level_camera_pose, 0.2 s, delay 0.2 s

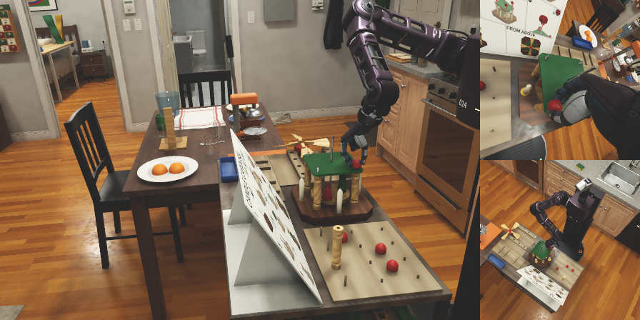R 300 451 972, 20 97 -16, -75 26 61, 19, tips 14 24 104, 20 55 105, 6 55 105, -8 34 49, -18 34 44. Base. Camera 617, -2 40 91, 100 5 0
R575613493520597484425526561019t500500500i500500500m500500500r500500500l500500500 B500500500

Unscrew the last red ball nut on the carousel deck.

R575613492524597509408526469004t500510497i499494498m500494498r499501499l500501498
